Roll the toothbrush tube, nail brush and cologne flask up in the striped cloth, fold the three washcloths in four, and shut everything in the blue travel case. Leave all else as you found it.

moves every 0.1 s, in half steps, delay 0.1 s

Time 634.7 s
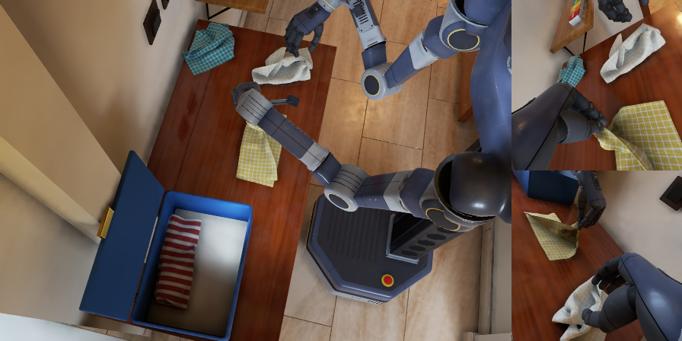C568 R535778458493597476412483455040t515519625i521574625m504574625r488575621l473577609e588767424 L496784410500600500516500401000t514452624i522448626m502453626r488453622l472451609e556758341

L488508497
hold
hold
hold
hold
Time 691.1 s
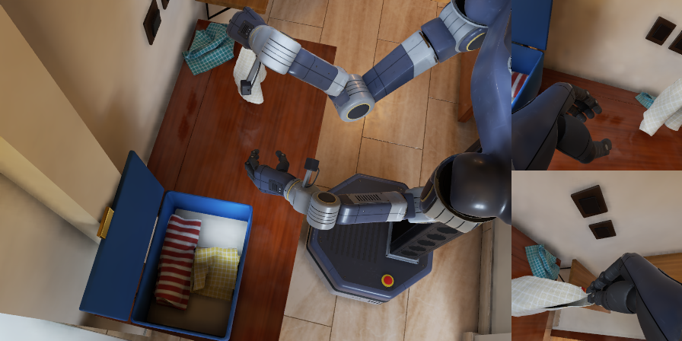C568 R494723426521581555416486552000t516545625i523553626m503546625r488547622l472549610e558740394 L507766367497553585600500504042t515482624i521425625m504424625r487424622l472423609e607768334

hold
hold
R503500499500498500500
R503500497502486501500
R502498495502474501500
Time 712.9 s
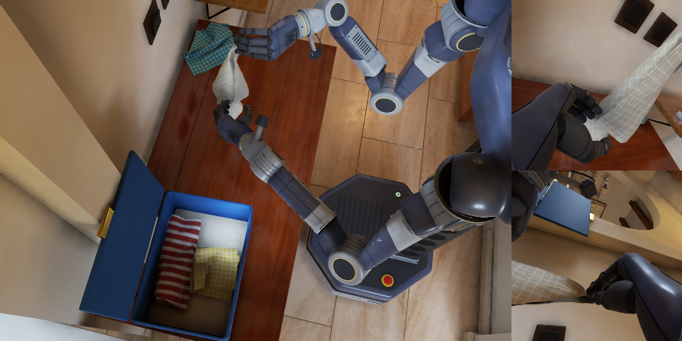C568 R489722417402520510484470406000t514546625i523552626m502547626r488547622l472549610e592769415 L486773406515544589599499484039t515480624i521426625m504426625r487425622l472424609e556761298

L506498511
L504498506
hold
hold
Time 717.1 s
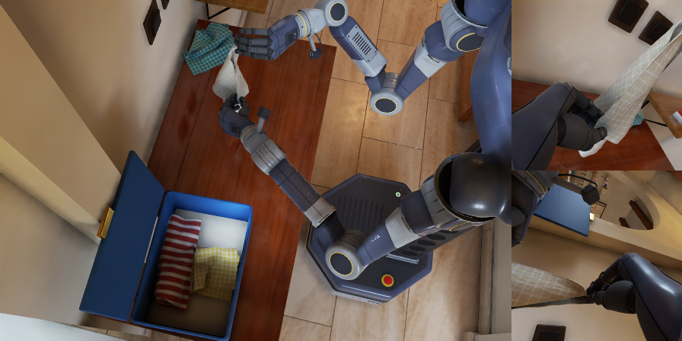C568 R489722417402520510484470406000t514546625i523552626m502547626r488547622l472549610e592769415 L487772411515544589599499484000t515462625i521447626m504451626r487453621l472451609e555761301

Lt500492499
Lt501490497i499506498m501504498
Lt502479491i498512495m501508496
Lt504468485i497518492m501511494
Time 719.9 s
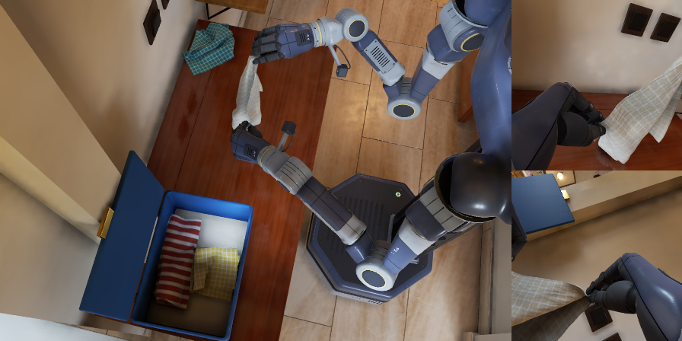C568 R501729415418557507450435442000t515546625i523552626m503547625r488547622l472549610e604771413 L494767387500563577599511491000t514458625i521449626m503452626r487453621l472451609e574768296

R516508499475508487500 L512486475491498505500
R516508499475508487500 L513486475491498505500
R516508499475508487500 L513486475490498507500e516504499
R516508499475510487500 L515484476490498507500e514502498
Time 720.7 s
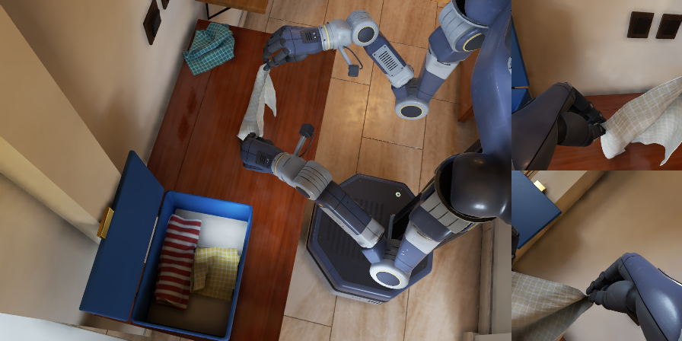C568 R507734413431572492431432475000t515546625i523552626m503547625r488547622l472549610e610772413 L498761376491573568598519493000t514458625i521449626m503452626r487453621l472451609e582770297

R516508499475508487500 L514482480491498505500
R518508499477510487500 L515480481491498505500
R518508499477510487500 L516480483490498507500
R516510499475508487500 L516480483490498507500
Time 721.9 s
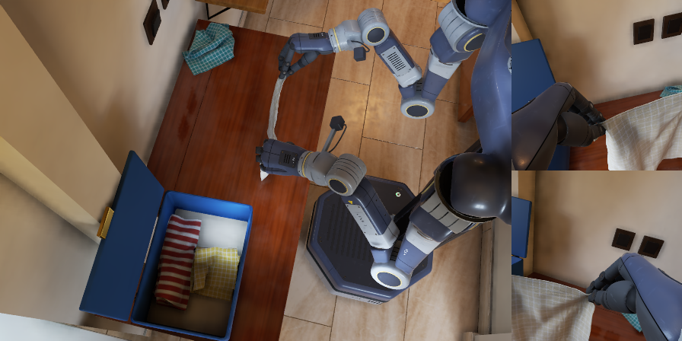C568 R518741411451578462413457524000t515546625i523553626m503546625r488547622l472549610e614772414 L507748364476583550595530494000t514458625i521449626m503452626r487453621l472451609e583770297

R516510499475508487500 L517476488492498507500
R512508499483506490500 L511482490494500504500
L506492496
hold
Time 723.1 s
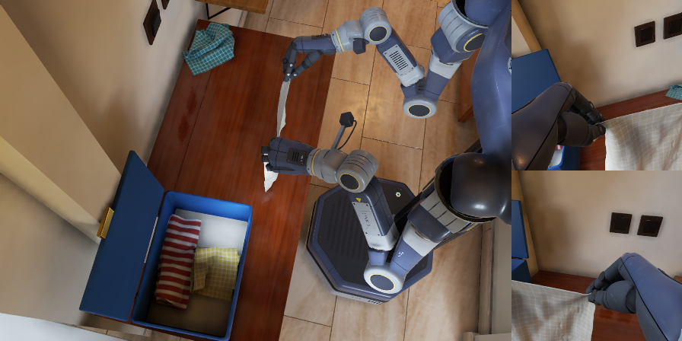C568 R521743411455576452411469534000t515546625i523553627m503546625r488547622l472549610e616772415 L510743362473585545594533494000t514458625i521449626m503452626r487453621l472451609e578768295

hold
hold
hold
hold
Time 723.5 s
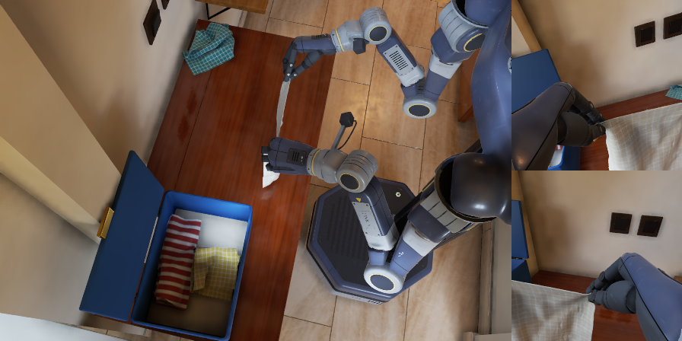C568 R521743411455576452411469534000t515546625i523553627m503546625r488547622l472549610e616772415 L510743362473585545594533494000t514458625i521449626m503452626r487453621l472451609e578768295

hold
hold
hold
hold
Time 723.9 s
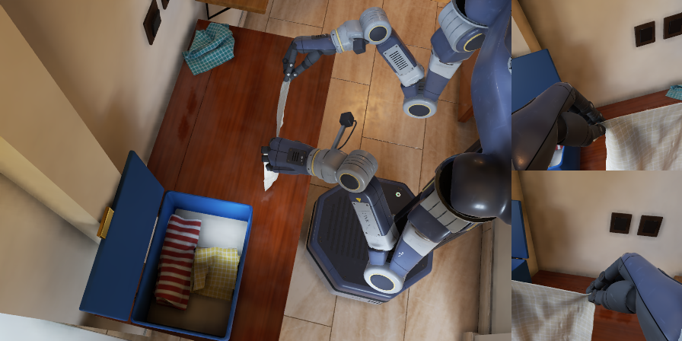C568 R521743411455576452411469534000t515546625i523553627m503546625r488547622l472549610e616772415 L510743362473585545594533494000t514458625i521449626m503452626r487453621l472451609e578768295

hold
hold
R514508498499500497500 L512510497e530506511
R527516495500498496500 L525520494499500497500e561516530
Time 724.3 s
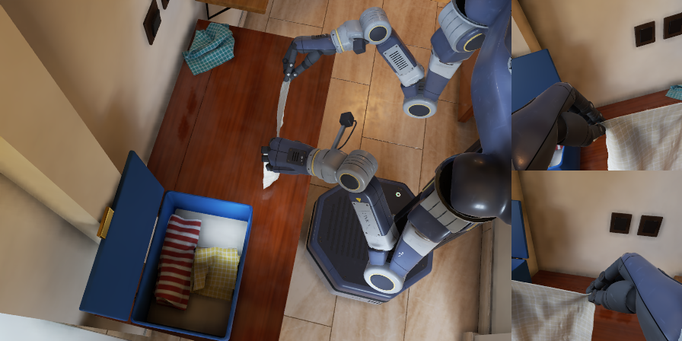C568 R521743410456576452411469534000t515546625i523553627m503546625r488547622l472549610e616772415 L510744362473585545594533493000t514458625i521449626m503452626r487453621l472451609e578768295

R531518494 L531518494499502497500e567516541
R526520496499498497500 L526516496499502497500e536500494
R507526499 L507524499e509490456
R484532501 L485534500e503490460
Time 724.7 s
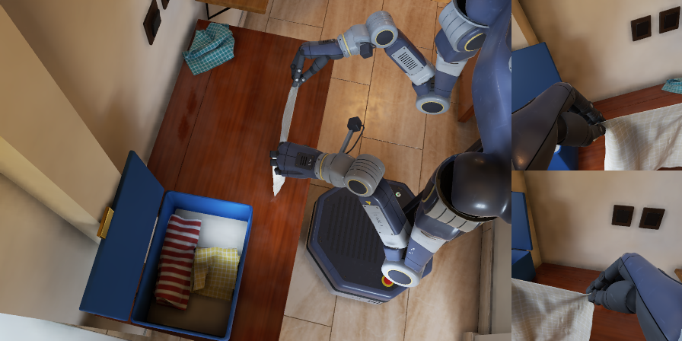C568 R526748410458577451410472533000t515546625i523553627m503546625r488547622l472549610e625772417 L515748361475586545595532493000t514458625i521449626m503452626r487453621l472451609e590771298

R472536505 L475538502e502492477
R473534507 L473536505e502494486
R470530508 L470532508e498500504
R465528508 L465528510498500499500e495506522
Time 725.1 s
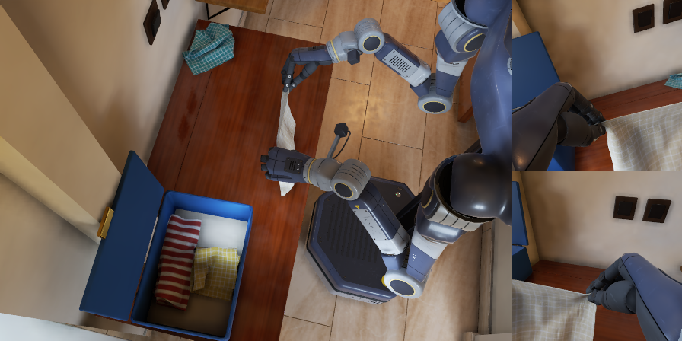C568 R520756411459577451410472532000t515546625i523553627m503546625r488547622l472549610e627772418 L509757362475586545595531493000t514458625i521449626m503452626r487453621l472451609e590769292

R461528509502500501500 L461526509497500501500e493508530
R460528510 L461528509
R460528510 L461528509497500501500e486504520
R461526509 L461526509e475500506
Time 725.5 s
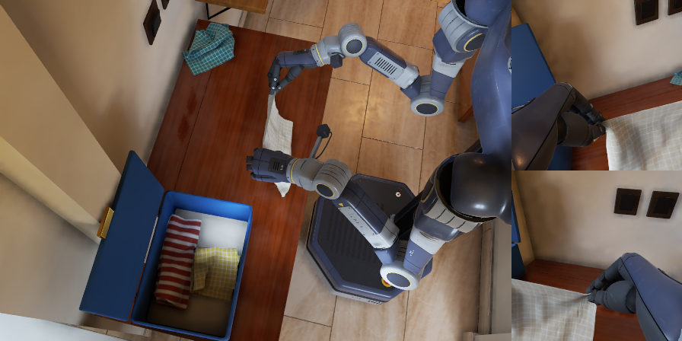C568 R511763413459577451410472532000t515546625i523553627m503546625r488547622l472549610e621772416 L500763364475587543595531492000t514458625i521449626m503452626r487453621l472451609e589770297

R461526509 L460528510497500501500
R461528509503500499500 L459528508
R458526510 L459526508
R458524510 L459524508499498502500
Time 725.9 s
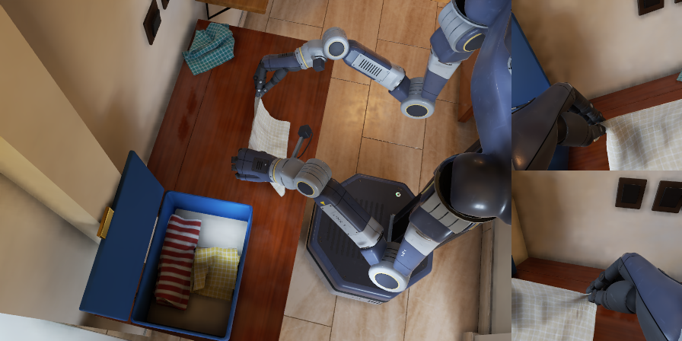C568 R502769415459578452409472531000t515546625i523553627m503546625r488547622l472549610e614772414 L491770366476587542595531491000t514458625i521449626m503452626r487453621l472451609e581769295

R460524510502502501500e465496484 L460524510497500503500
R460524510 L460524510
R459524508503500499500 L458524510
R460524510504500500500 L458522510497498501500
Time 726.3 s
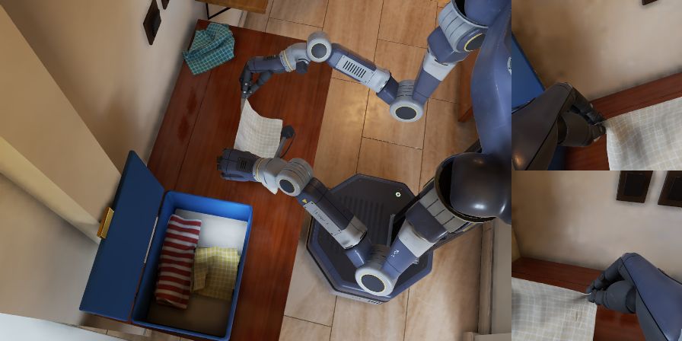C568 R492775417459578453409472531000t515546625i523553627m503546625r488547622l472549610e606772411 L481776368475588540594531490000t514458625i521449626m503452626r487453621l472451609e573767293

R460524510 L458524510
R464524508 L464524508497500501500
R490514502503502499500 L492514503497500501500e488494497
R522504495504502500500 L521504497497500503500
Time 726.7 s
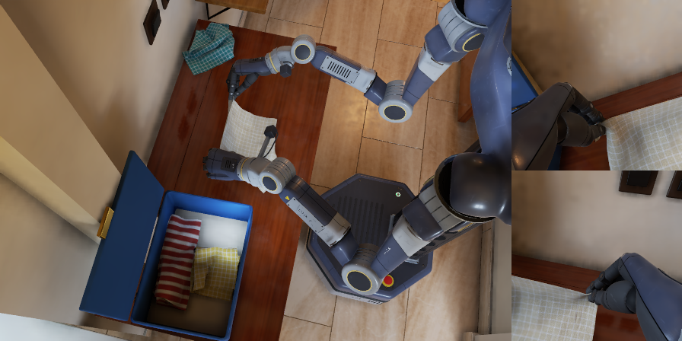C568 R483780419460579455409471531000t515546625i523553627m503546625r488547622l472549610e598770410 L472781370475589538595531490000t514458625i521449626m503452626r487453621l472451609e564764293

R537500491506500501500 L538500493497500503500
R538500493504500500500 L539498491495500502500
R524500496 L524500496
hold
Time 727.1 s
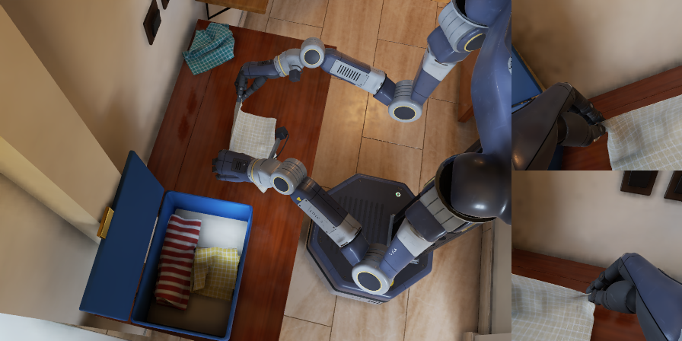C568 R490781417459581458409470530000t515547625i523553627m503546625r488547622l472549610e605771411 L479781369473589536594533489000t514458625i521449626m503452626r487453621l472451609e571766294

hold
hold
hold
R520508496504500500500 L522508495498500499500
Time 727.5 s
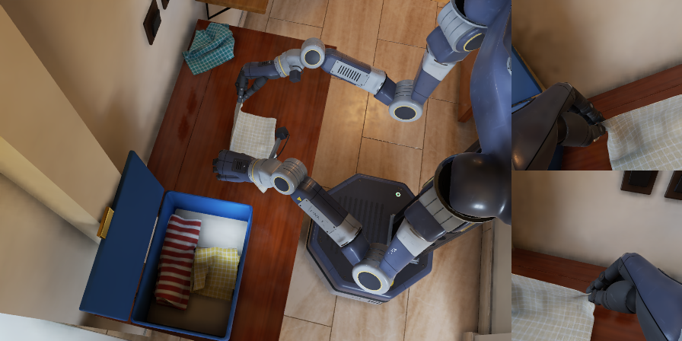C568 R490781417460581458409471530000t515547625i523553627m503546625r488547622l472549610e606771411 L479782369473590536594532489000t514458625i521449626m503452626r487453621l472451609e571766294

R536518492507500499500 L538520493496500500500
R542522490507500499500 L541522492
R539522491506500501500 L541522492495500502500e565516527
R535522492506500501500 L535522492e562512533
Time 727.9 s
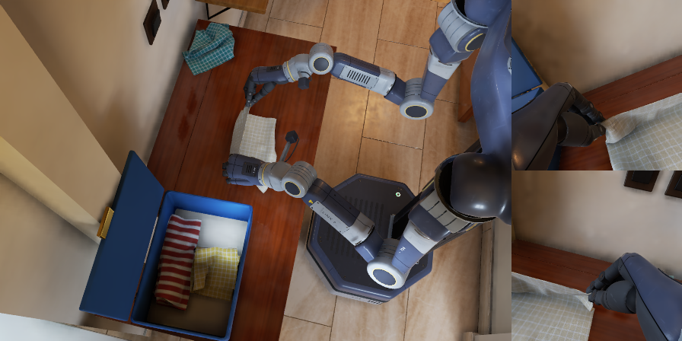C568 R497785416460583462409470529000t515547625i523553627m503546625r488547622l472549610e613772413 L486786367473590534594532489000t514458625i521449626m503452626r487453621l472451609e581770298

R530522492505500498500 L529522494496500500500e550508525
R527524493505500498500 L528520495496500500500e526498490
R530524492507500499500 L530522492495500502500e507490455
R525516494 L526520492e500490456
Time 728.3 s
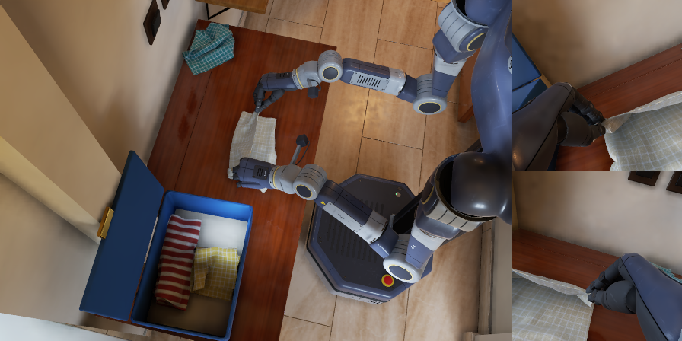C568 R504791414461585465409469527000t515547625i523553627m503546625r488547622l472549610e622772417 L492791366472591530594533488000t514458625i521449626m503452626r487453621l472451609e592771301

R512506497 L514510498
hold
hold
hold
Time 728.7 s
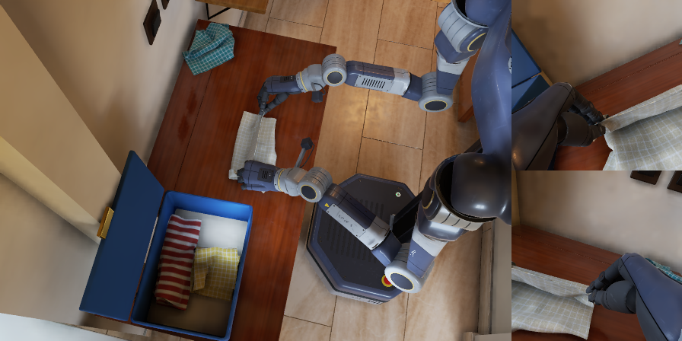C568 R506792414461586466409469527000t515547625i523553627m503546625r488547622l472549610e626772419 L495793365472591530593533487000t514458625i521449626m503452626r487453621l472451609e592770295

hold
hold
R508508497507500499500 L515506496498500499500
R513516495512500499500 L526514492496500500500e496488456
R517518492513500499500 L530516487495500502500e489482447
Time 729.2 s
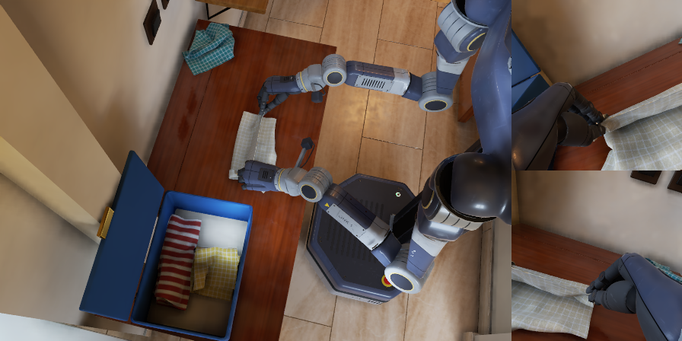C568 R506793414461587468409469526000t515547625i523553627m503546625r488547622l472549610e627771419 L496793365472592529594533487000t514458625i521449626m503452626r487453621l472451609e592769294

R517518492514500498500 L531516490e489480451
R516518494512500499500 L527516493496500500500e492484464
R516518494510500498500 L523516493496500500500e495488473
R516516494510500498500 L522516495496500500500e496490476
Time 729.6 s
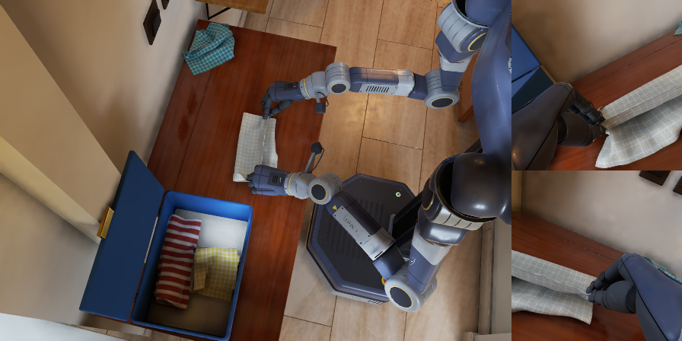C568 R510797412462590477408467523000t515547625i523553627m503546625r488547622l472549610e630771421 L502797363471592526593533486000t514458625i521449626m503452626r487453621l472451609e590765283

R513514495509500500500 L520514494495500502500e494490480
R509510495 L513508495
L505502498
hold
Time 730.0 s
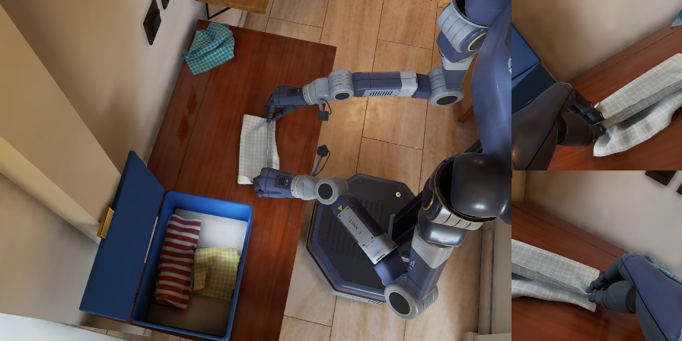C568 R512801411463591482408467521000t515547625i523553627m503546625r488547622l472549610e633770423 L506800361470593523593534485000t514458625i521449626m503452626r487453621l472451609e589763279

hold
R504498500t503526487i496481492m502495496r500502500l500502500 L505498498t504473487i498516493m501507496r500498501l500498500
R509496500t501505497i498494497m501505499r500507500l498511501 L510496498t502491495i500502498m501495499r499489502l498491501e491492487
R509496500t500486500i498511499m501520500r500517501l499523501 L512496499t500512499i500486500m501485500r499477502l499480501e486490483
R508496497t499477500i498513499m500522501r500519500l501522500 L512496499t499520500i496480500m500483500r499476501l500479500e487490485
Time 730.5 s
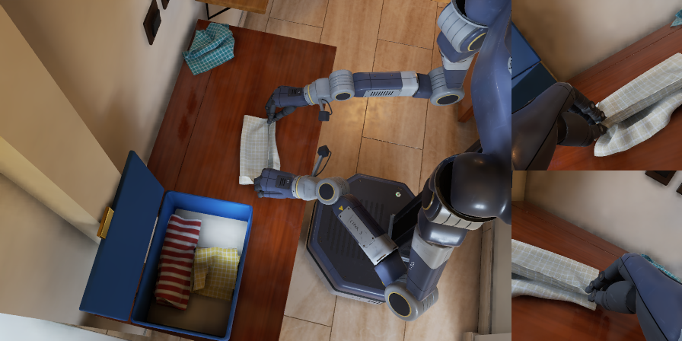C568 R513801411463591482408467521000t516547624i524553627m503548625r488549622l472552610e634770423 L507800361471593523593533485000t516458624i526450626m503451626r487450622l472449609e588763278

R508496497t500474500i498517498m500518501 L512496499t500523501i498482500m501480500r501485499l501487499e489490486
R509498500i499512499m501510500r500508499 L512498499t500513501m500489500r501495498l501493499e489490486
R509498500t500494500i499506500m501504500r500506500l500502499 L512498499t500504500l501496500e489492486
R509496500r500504500 L512496499e491492487
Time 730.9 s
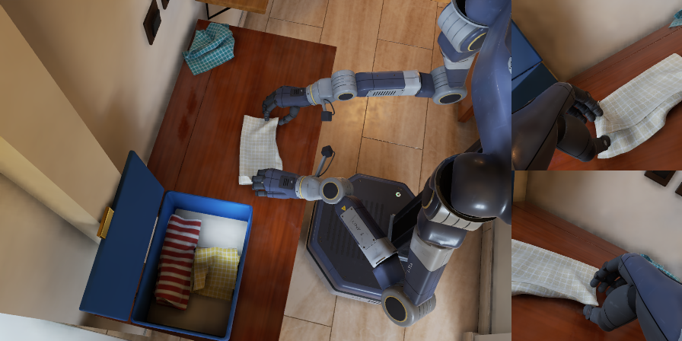C568 R514800411463591482408467521033t515523624i521571625m504570625r488568622l473573610e635769424 L509800361470593523593533485034t515478624i521429626m504429625r487428622l472429609e585760275

R510496498 L512496499t500499500
R508496497i500499500 L512496499
R507498499 L512496497e493494490
R507494499 L510494498e486490487
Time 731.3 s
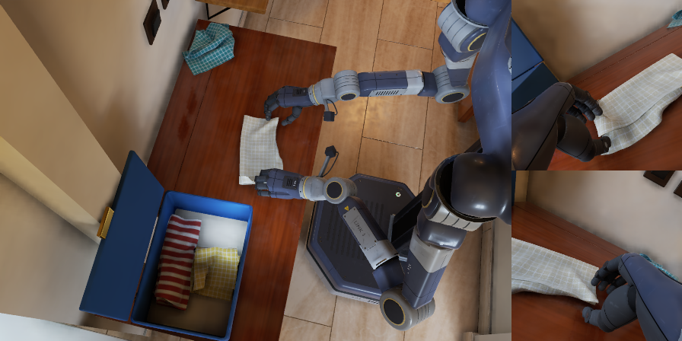C568 R516800411463591482408467521035t515522624i521572625m504572625r488572622l472574609e636769424 L511799361470593523593533485035t515478624i521428626m504428626r487428621l473426610e584759273

R505482502500496496500 L506482496498504495500e483488488
R503468508500492491500 L504470495498508490500e480486486
R503460508500492491500 L506464496499508488500
R505460509499492493500 L506464496497508488500
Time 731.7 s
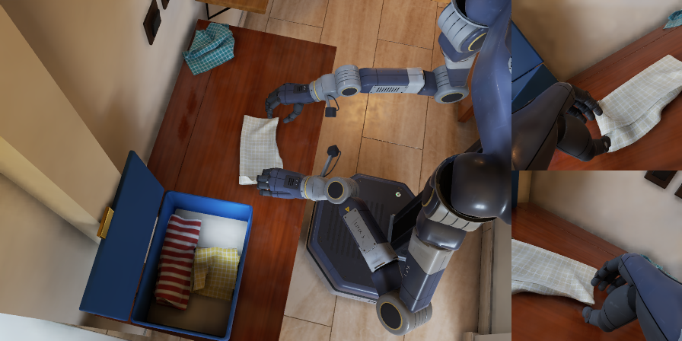C568 R517796411466592481407470519035t515522624i521571625m504572625r488572622l472574609e635769424 L512796360475594523594530482035t515478624i521428626m504428626r487428621l473426610e581756270

R506462511499492493500 L506464496496508489500
R505464509500492491500 L504466495498508490500
R503476503 L503480497
R502492501 L503492499499502497500
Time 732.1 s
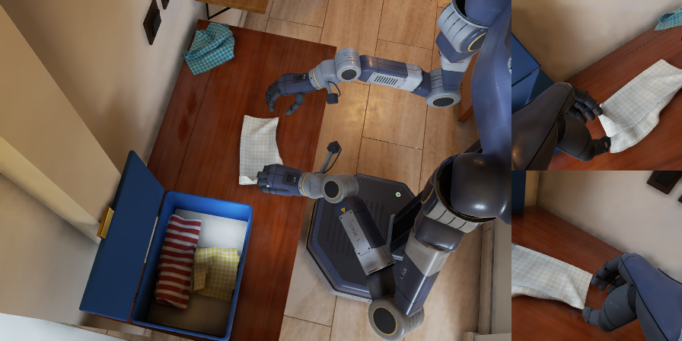C568 R518788413473594478404476513035t515522624i521571625m504572625r488572622l472574609e630771421 L514788359484596522595521476035t515478624i521428626m504428626r487428621l473426610e575753267

hold
hold
R498494519501498503500t500497500i500503500m500503500r500503500l500503500 L499500508497510501500t500504500i500497500m500496500r500496500l500496500
R493488539500498504500 L495498515494522499500t500506500i500495500m500494500r500494500l500494500
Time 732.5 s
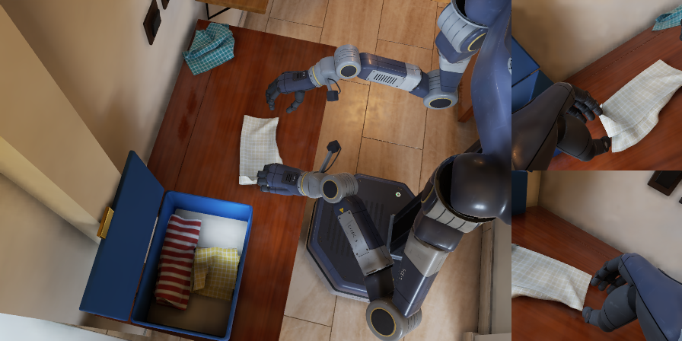C568 R518787413474594478404476513035t515522624i521571625m504572625r488572622l472574609e630771421 L514787359486596522595520475035t515478624i521428626m504428626r487428621l473426610e574752267

R493486545500500504500 L494498519494528499500
R494488543503500503500 L494498519494528499500
R492486542502498505500 L494496519494528499500
R492486542500498504500 L494496519494528499500
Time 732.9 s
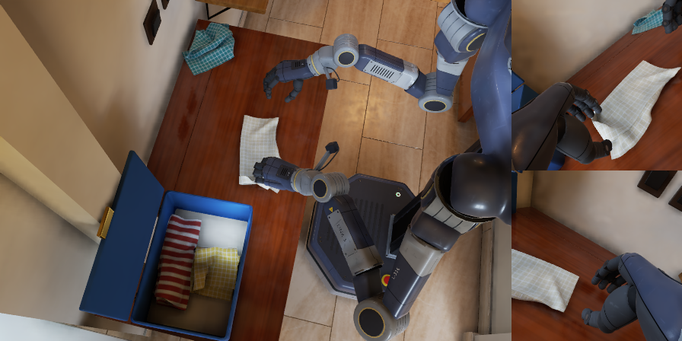C568 R516784422472594479404473512040t515519624i521574625m504575625r488575622l472577609e627772418 L512787362490598520588517456046t515483624i521423626m504423626r487422621l473420610e565747265

R493486545502500505500 L494496517494528499500
R494486543 L494496517496526498500
R494486543503498503500 L494498519496526498500
R494486543502498505500 L494498519494528499500e442442507
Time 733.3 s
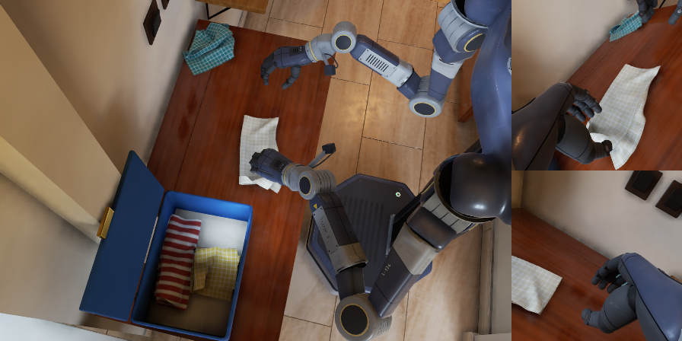C568 R514781432469593480405470510040t515519624i521574625m504575625r488575622l472577609e620772415 L511786366496598517577514438046t515484624i521423626m504422626r487422621l473420610e553737264

R492486542500498504500 L494496517494528499500e442436511
R492486542502498505500 L494498519494526499500
R489490539502500505500 L493502521496528500500
R485494533500500504500 L494506524496528500500
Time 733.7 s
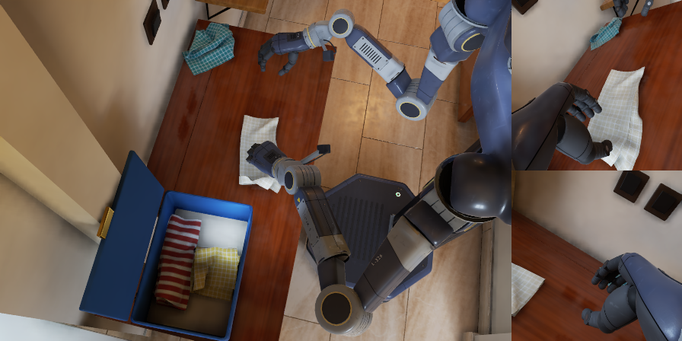C568 R511778442466592481406467508040t515519624i521574625m504575625r488575622l472577609e612772413 L509786370499599512562510422046t515484624i521423626m504422626r487422621l473420610e541724267

R484496530501498503500e453494492 L491510525495528502500
R483496532503498503500e453494492 L491510525495528502500
R481496531502500505500 L491508525495528502500
R483496532502500505500 L493510525495528502500
